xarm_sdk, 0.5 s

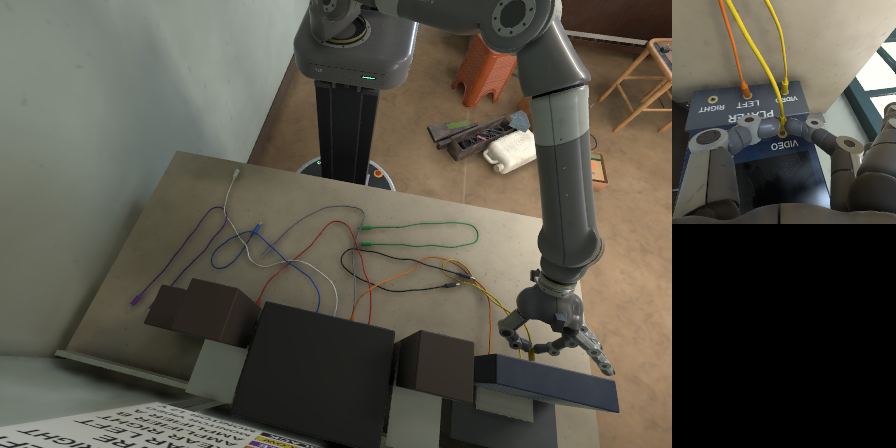R 674 576 117, 57 18 -80, -1 98 21, 4, tips 0 -17 158, 30 125 156, 0 10 161, -30 124 157. Base. Camera 817 158 863, -42 -10 -90, -22 98 0
arm.set_servo_cartesian([674.1, 575.6, 117.3, 165.4, 33.9, 172.5])
arm.set_gripper_position(22)
arm.move_thumb(0.0, -17.0, 158.5)
arm.move_index(30.3, 125.1, 156.2)
arm.move_middle(0.0, 10.3, 161.3)
arm.move_ring(-30.3, 124.2, 156.6)
base.move(0.0, 0.0, 0.0)

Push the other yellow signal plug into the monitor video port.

arm.set_servo_cartesian([682.1, 576.1, 117.8, 165.2, 34.0, 172.4])
arm.set_gripper_position(0)
arm.move_thumb(0.0, -9.0, 153.6)
arm.move_index(30.3, 125.5, 155.9)
arm.move_middle(0.0, -1.8, 153.4)
arm.move_ring(-30.3, 124.6, 156.3)
